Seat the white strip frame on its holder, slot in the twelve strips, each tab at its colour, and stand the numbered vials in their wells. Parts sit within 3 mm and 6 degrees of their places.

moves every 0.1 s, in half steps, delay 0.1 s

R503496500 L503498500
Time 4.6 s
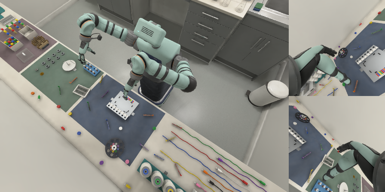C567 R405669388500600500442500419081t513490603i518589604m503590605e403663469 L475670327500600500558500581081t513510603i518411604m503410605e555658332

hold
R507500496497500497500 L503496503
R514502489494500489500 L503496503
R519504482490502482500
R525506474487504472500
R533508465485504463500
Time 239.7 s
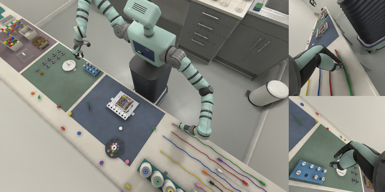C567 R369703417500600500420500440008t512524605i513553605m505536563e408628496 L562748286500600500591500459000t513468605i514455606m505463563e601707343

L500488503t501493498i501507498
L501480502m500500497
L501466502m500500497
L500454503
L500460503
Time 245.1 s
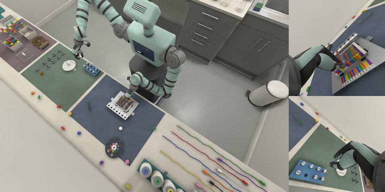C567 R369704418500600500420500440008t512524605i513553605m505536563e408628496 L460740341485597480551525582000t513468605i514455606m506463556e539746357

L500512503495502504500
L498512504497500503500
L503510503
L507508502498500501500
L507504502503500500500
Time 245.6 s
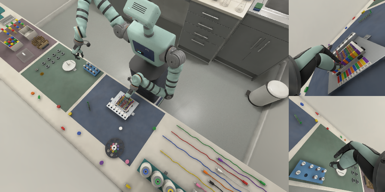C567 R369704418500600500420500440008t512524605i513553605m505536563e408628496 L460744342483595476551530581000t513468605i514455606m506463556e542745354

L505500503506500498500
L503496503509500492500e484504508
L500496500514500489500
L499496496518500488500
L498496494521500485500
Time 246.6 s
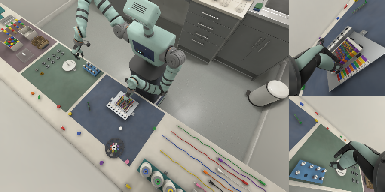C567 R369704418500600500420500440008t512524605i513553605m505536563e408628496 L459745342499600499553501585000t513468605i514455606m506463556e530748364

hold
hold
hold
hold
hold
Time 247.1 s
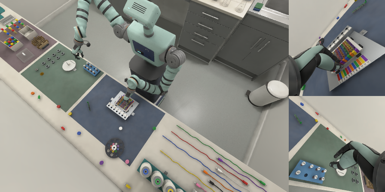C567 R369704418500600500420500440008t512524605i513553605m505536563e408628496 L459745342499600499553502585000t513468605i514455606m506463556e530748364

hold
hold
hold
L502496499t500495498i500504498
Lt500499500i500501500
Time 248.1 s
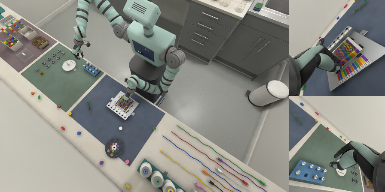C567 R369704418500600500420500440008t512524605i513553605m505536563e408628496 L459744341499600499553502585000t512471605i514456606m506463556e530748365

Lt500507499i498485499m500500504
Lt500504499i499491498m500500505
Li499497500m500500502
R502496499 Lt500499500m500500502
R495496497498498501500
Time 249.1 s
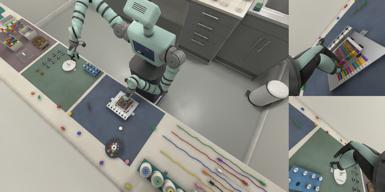C567 R360703413501600495425497434008t512524605i513553605m505536563e401638499 L459744342499600498553502585007t513475604i513446606m506463562e530748364

R453522440493472498500e431606474
R463532424496466498500e432612452
R478540404499460498500e435608421
R497548386499454498500e446600400
R519548373498448501500e460592385
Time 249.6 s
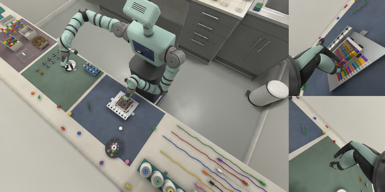C567 R350712392507600493450498414008t512524605i513553605m505536563e383666488 L459744342499600498553502585007t513475604i513447606m506463562e530747364

R541544365501444504500e474578371
R560536365502442506500e489560364
R574526374502442509500e504542370
R579518388500446510500e514526379
R576510406499454508500e520516398
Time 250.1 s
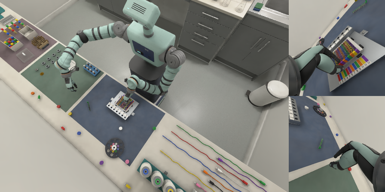C567 R363724356506600499502499400008t512524605i513553605m505536563e377685453 L459744341499600498553502585007t513475604i513447606m506463562e530748365

R565504428499464508500
R549502452501474507500 L501496502
R528498474498486504500
R514496491498494501500
hold
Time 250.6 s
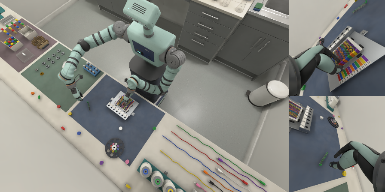C567 R376725340500600500528500404008t512524605i513553605m505536563e381687434 L459744341499600499553502585007t513475604i513447606m506463562e530748365

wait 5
R503498500
hold
R503496500
hold
hold
Le508490472
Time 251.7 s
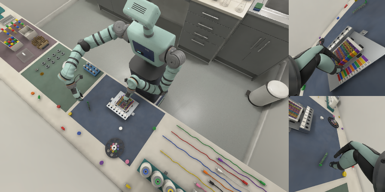C567 R376725340500600500528500404008t512524605i513553605m505536563e381687433 L459744341499600499553502585007t513475604i513447606m506463562e530748365

Le519476435
Le523462411
Le521450403
Le517436398
L501496502e512420399
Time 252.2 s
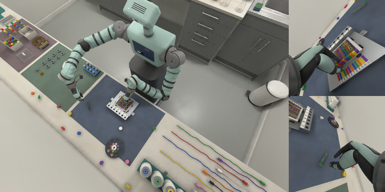C567 R376726340500600500528500404008t512524605i513553605m505536563e381687433 L459744341499600498553502585007t513475604i513447606m506463562e534740348

Le506406404
Le500396412
Le494390424
R501506502 L503486500503500500500e490400444
R501520502 L503474500504500499500e490432466
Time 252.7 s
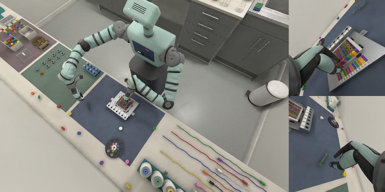C567 R376725340500600500528500404008t512524605i513553605m505536563e381687433 L459745341499600498553503585007t513475604i513447606m506463562e535715323

R504534502 L503450500504500499500
R504542502 L503424500
R501534502 L509406498
R501514502500502503500 L513396494
L525396487
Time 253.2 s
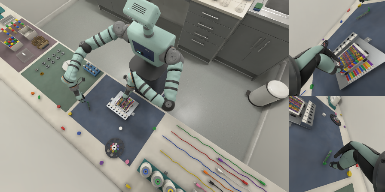C567 R376735340500600500528500404008t512524605i513553605m505536563e382692433 L460729341499600500553501585007t513475604i513447606m506463562e532696316

R504496502500500500500 L539402478e538426484
L557424466e565454491
L575450453e594482495
L587474449e612506503
L592490445e619518516
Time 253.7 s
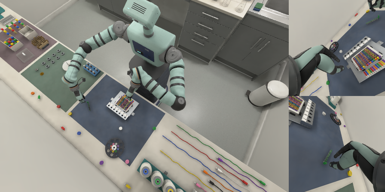C567 R376735340500600500528500404008t512524605i513553605m505536563e382693433 L473707333499600500553501585007t513475604i513447606m506463562e547679312

L591498443e621520527
L592500445e618516540
L592498445e616510549
L590498446e608498559
L591498443e600494565
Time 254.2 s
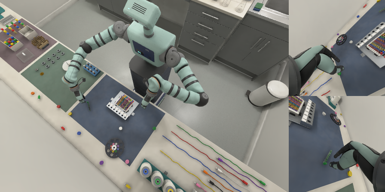C567 R376735340500600500528500404008t512524605i513553605m505536563e382693433 L498706317499600500553500585007t513475604i513447606m506463562e581682321

L591498443e585508565
L589500447e560532557
L584498448e541552547
L572500459e524550535
R500498503 L550500472e512532521
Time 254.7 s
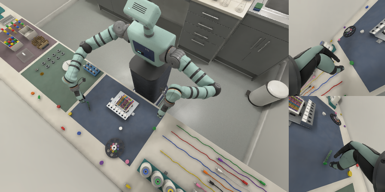C567 R376735340500600500528500404008t512524605i513553605m505536563e382692433 L522706301499600500553500585007t513475604i513447606m506463562e603688337

L527500486e505516509
Le501506502
hold
hold
L501496504
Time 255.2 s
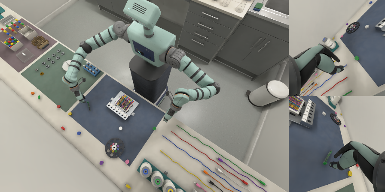C567 R376735340500600500528500404008t512524605i513553605m505536563e382693433 L529706296499600500553500585007t513475604i513447606m506463562e605693341

hold
hold
R500498503
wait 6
R501506504
R501518504
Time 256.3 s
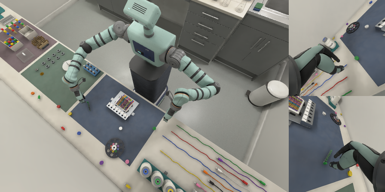C567 R376735340500600500528500404008t512524605i513553605m505536563e382693433 L529706297500600500553500585007t513475604i513447606m506463562e605692341

R500534503
R500544503
R500540503500498500500
R500528503
R500514503
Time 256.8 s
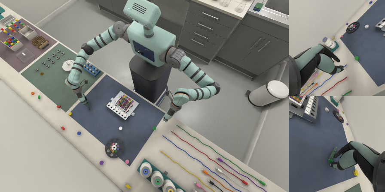C567 R376745340500600500528500404008t512524605i513553605m505536563e384698433 L529706297500600500553500585007t513475604i513447606m506463562e605692341

hold
hold
hold
Rt501507499i500497500
hold
Rt500506500i500496501
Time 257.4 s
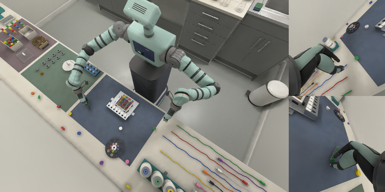C567 R376747340500600500528500404007t512526605i513553605m505536563e384699433 L529706297500600500553500585007t513475604i513447606m506463562e605692341

Rt500504500i500496500
Rt500504500i501495500
Rt500505500i501494500
Ri501495500
Rt500502499i500497498
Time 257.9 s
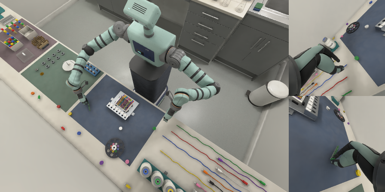C567 R376747340500600500528500404000t513533605i514547606m505536563e384699433 L529706297500600500553500585007t513475604i513447606m506463562e605692341

Rt501505498i501494497m501500498
Rm501500497
Rt501508498i501493498
Rm500500497
R503492503m500500497
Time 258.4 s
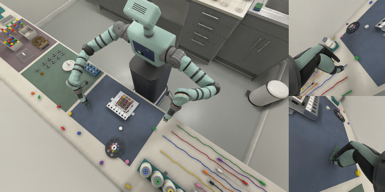C567 R376747340500600500528500404000t513534605i514546605m506536560e384699433 L529706297500600500553500585007t513475604i513447606m506463562e605692341

R501484504
R500474503
R500460503m500501498
R501456502
R501464502
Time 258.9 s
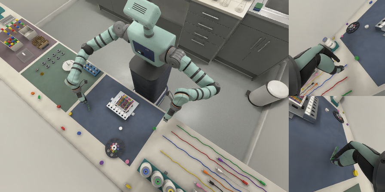C567 R376742341500600500528500404000t513534605i514546606m506537557e383696433 L529706297500600500553500585007t513475604i513447606m506463562e605692341

R500478503
R500488503
hold
hold
hold
R505482503497506500500
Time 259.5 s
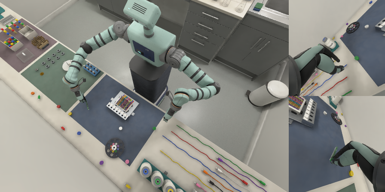C567 R376737341500600500528500404000t513534605i514546606m506538556e382694433 L529706297500600500553500585007t513475604i513447606m506463562e605692341

R515466503496512498500e492480512
R545458504494518499500
R578460506493526498500
R599474507492530496500
R608488505490532498500
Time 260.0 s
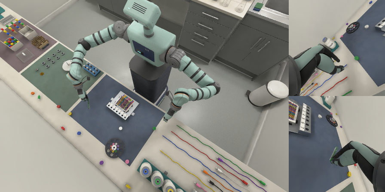C567 R386730341500600496514496401000t513534605i514546606m506538556e380689438 L529706297500600500553500585007t513475604i513447606m506463562e605692341

R609496503492532499500
R610498505493532498500
R610498505493534498500
R610498505492534499500
R610496505492532499500
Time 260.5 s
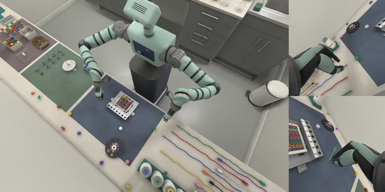C567 R416729341498599489484489402000t513534605i514546606m506538556e382690433 L529706297500600500553500585007t513475604i513447606m506463562e605692341

R610496505492532499500
R609498506491534502500
R609502506493534504500
R606512506493534504500
R596526503491532505500
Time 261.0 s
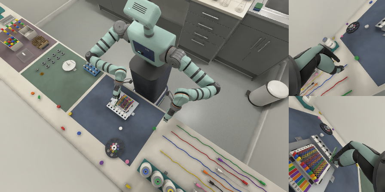C567 R446729341492598482455480413000t513534605i514546606m506538556e398697410 L529706296500600500553500585007t513475604i513447606m506463562e605692341

R565538503493524504500
R531542506494518502500
R509528505
R501510504
hold
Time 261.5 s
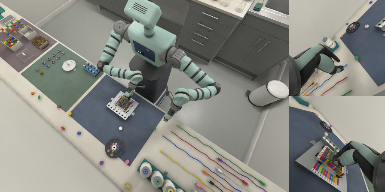C567 R462738341485597479439474425000t513534605i514546606m506538556e415707400 L529706297500600500553500585007t513475604i513447606m506463562e605692341

hold
hold
hold
hold
R497498503
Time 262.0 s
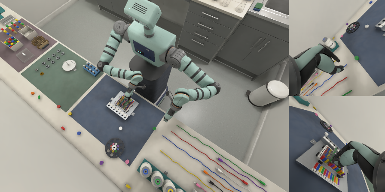C567 R462739341485597479439474425000t513534605i514546606m506538556e415707400 L529706296499600500553500585007t513475604i513447606m506463562e605692341

hold
hold
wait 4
R500484503502500499500
R506470501
R524458491505500496500e521474475
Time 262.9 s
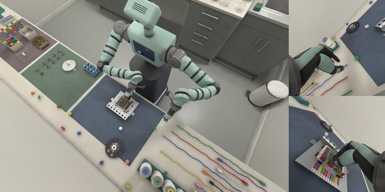C567 R461738341486597480439475425000t513534605i514546606m506538556e415707400 L529706297500600500553500585007t513475604i513447606m506463562e605692341

R543450483506500495500e533442455
R564460473507500496500e548416445
R578478466509500495500e566420448
R582494464508500494500e577460462
R578512466508500494500e578484475
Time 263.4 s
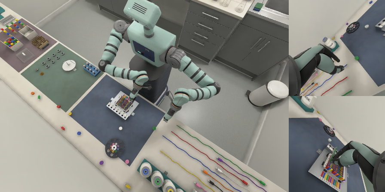C567 R475729335489598486438482424000t513534605i514546606m506538556e426691389 L529706296500600500553500585007t513475604i513447606m506463562e605692341

R564538473506500492500e566482482
R546556480505498493500e552480488
R525554490503498495500e535488492
R509542498502500496500e520494496
R500524503e509492498
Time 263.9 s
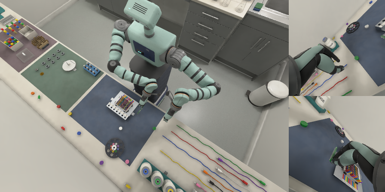C567 R491740327494600493437490423000t513534605i514546606m506538556e442686383 L529706297500600500553500585007t513475604i513447606m506463562e605692340

R497506503e506490498
Re502494499
R500498503
hold
hold
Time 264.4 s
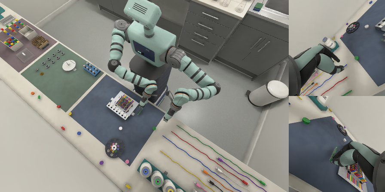C567 R491744327495600493437491423000t513534605i514546606m506538556e444684383 L529706297500600500553500585007t513475604i513447606m506463562e605692341

R500500503
R498506504
R498508504
R500506503
hold
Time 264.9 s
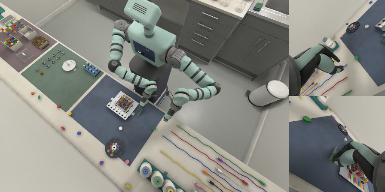C567 R491746327495600493437491423000t513534605i514546606m506538556e444685383 L529706297500600500553500585007t513475604i513447606m506463562e605692341

R500500503
hold
hold
hold
R500496503t500504499i500497499
R500494503t499500500i500499500
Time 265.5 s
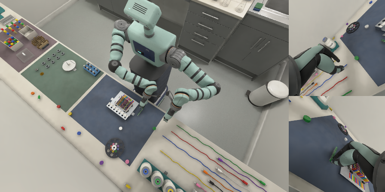C567 R491746327495600493437491423000t513534605i514546606m506538556e444685383 L529706297500600500553500585007t513475604i513447606m506463562e605692340

Rt500499500i500501500
Rt500498500i500501500
Rt501498500i500502500
Rt501497500i500503500
Rt500492499i499508499m500500502
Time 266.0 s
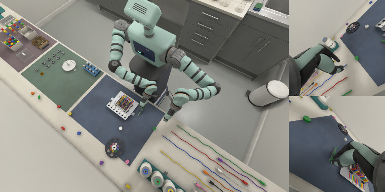C567 R491746327495600493437491423000t513532605i513548606m506538556e444685383 L529706297499600500553500585007t513475604i513447606m506463562e605692340

Ri499506499m500501503
Rm500499505
hold
Rt500500501i500499500m500499503
R500490503503500497500t500501500
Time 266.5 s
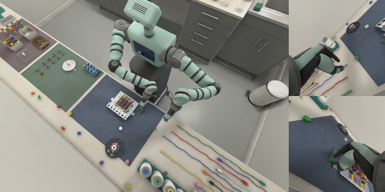C567 R491746327495600493437491423009t513524604i513554605m506537560e444685383 L529706297500600500553500585007t513475604i513447606m506463562e605692340

R500482503506500495500t500501500
R498472501508500494500m499500501e496476498
R498464501509500492500e497458497
R500458503e502448496
R500458503502502499500e507446496
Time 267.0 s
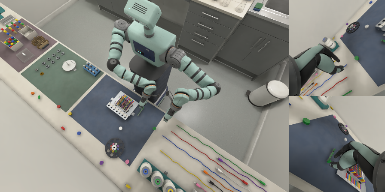C567 R491741327499600499436499423008t513525604i513553605m505537562e443679383 L529706296500600500553500585007t513475604i513447606m506463562e605692341

R500472503
hold
R498496501
hold
hold
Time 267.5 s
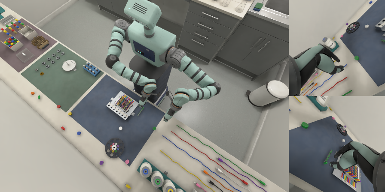C567 R491735327500600500436500423008t513525604i513553605m505537562e443672382 L529706296499600500553500585007t513475604i513447606m506463562e605692341

hold
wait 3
R500506503
R500518503
R498534501
R500546503
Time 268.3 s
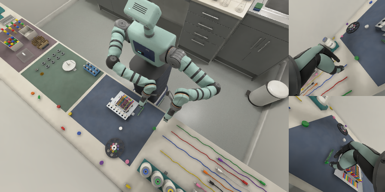C567 R491739327500600500436500423008t513525604i513553605m505537562e443674382 L529706297500600500553500585007t513475604i513447606m506463562e605692341

R500540503
R500526503
R498512504
R498502504500502500500
hold
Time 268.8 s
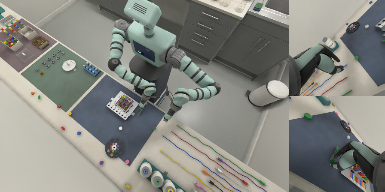C567 R491747327500600500436500424008t513525604i513553605m505537562e445680383 L529706296499600500553500585007t513475604i513447606m506463562e605692341

hold
Rt500502500i500498500
Rt500505500i500496500
hold
Rt500504500i500496500
Rt500504500i501496500
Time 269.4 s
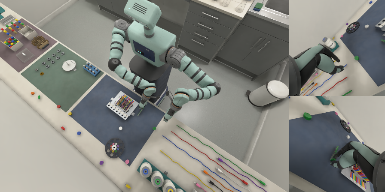C567 R491747327500600500435500424002t513529604i513550605m505537562e445680382 L529706296500600500553500585007t513475604i513447606m506463562e605692341

Rt500504500i501496500
R500498503t500504500i501495500
Rt500505500
Rt500503499i500498499
Rt501505498i501495498m501500498
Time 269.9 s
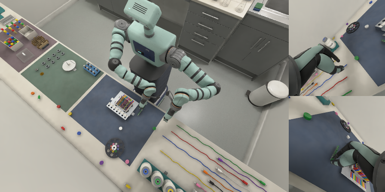C567 R491747327500600500435500424000t513532605i514546606m505537562e445680383 L529706297500600500553500585007t513475604i513447606m506463562e605692341

Rm501500497
Rt501507498i501493498
R500494503m500500497
R500488503m500500497
R500480503
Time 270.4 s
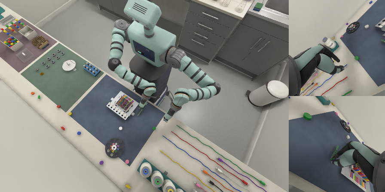C567 R491747327500600500435500424000t513533605i514546606m506537558e445680383 L529706296499600500553500585007t513475604i513447606m506463562e605692341

R500466503
R500456503
R500460503
R500470503
hold
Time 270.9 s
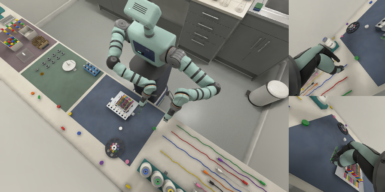C567 R491738327500600500435500424000t513533605i514546606m506537557e444675382 L529706297500600500553500585007t513475604i513447606m506463562e605692341

R500494503
hold
hold
R497482505498500501500
R489468509495500504500
R465460521491500505500
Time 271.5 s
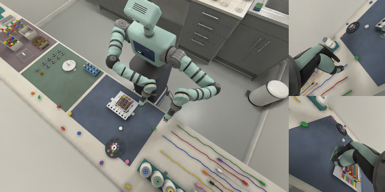C567 R490735327499600499435499424000t513533605i514546606m506537557e443672382 L529706296499600500553500585007t513475604i513447606m506463562e605692341

R437458534488500507500
R418472542488500510500
R410492546488500510500
R413514546488500510500
R422534541488502510500
